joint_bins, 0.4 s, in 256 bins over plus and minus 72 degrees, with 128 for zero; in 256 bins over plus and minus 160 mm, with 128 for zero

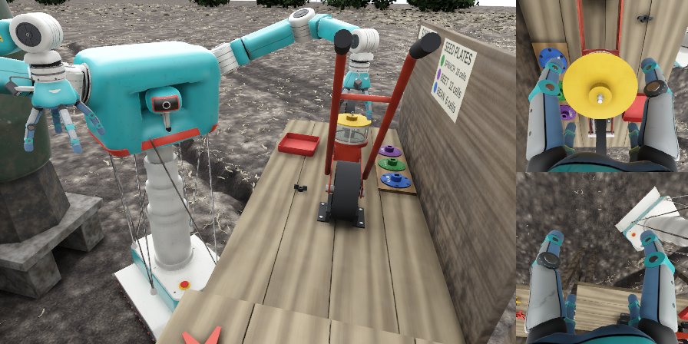R joints 91 99 -59 129 119 -98 -35, 318 -347 1017, 1 0 -100, 0 100 0, 126, tips 0 -73 123, 72 0 123, 0 72 123, -72 0 123. L joints 112 78 -109 78 -64 83 -85, 515 453 967, 0 -1 -100, -18 -98 1, 126, tips 0 73 123, 73 0 123, 0 -73 123, -73 0 123. Torso joints 342. Base. Camera 1101 -482 1302, -66 59 -47, 66 75 1

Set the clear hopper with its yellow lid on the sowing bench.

128 128 128 128 128 128 128 255 128 128 128 128 128 128 128 128 128 128 128 128 120 127 128 131 126 119 129 255 128 128 128 128 128 128 128 128 128 128 128 128 128 128 128 128
